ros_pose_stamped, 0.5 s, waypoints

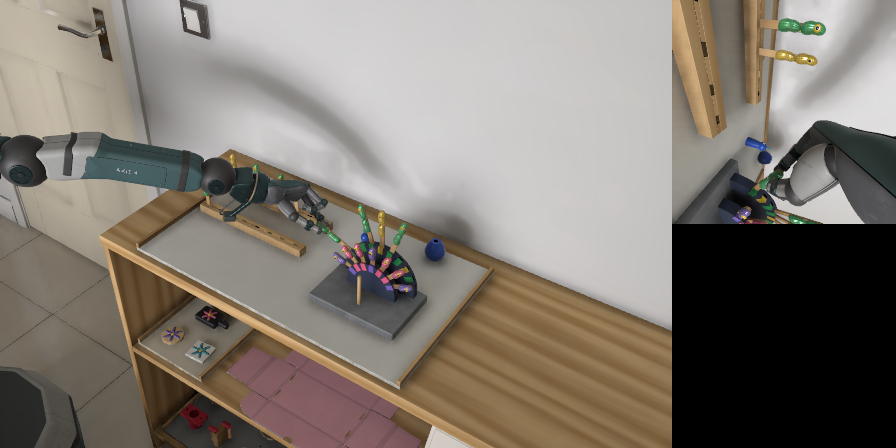R 747 578 111, 85 1 -52, 1 100 5, 3, tips 15 31 124, 16 53 126, 7 43 73. Base. Camera 1486 -402 1075, -46 64 -62, 81 58 0
pose: {position: {x: 0.7467, y: 0.5777, z: 0.1114}, orientation: {x: 0.018, y: 0.873, z: 0.018, w: 0.487}}
gripper: {position: 0.0025}
thumb: {thumb_x: 0.0151, thumb_y: 0.0307, thumb_z: 0.1245}
index: {index_x: 0.0163, index_y: 0.0530, index_z: 0.1260}
middle: {middle_x: 0.0067, middle_y: 0.0434, middle_z: 0.0725}
base: {forward: 0.0000, left: 0.0000, turn_left: 0.000}

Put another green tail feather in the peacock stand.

pose: {position: {x: 0.7472, y: 0.5771, z: 0.1116}, orientation: {x: 0.017, y: 0.873, z: 0.019, w: 0.487}}
gripper: {position: 0.0197}
thumb: {thumb_x: 0.0150, thumb_y: 0.0246, thumb_z: 0.1245}
index: {index_x: 0.0145, index_y: 0.0752, index_z: 0.1250}
middle: {middle_x: 0.0067, middle_y: 0.0434, middle_z: 0.0735}
base: {forward: -0.0001, left: 0.0000, turn_left: 0.000}
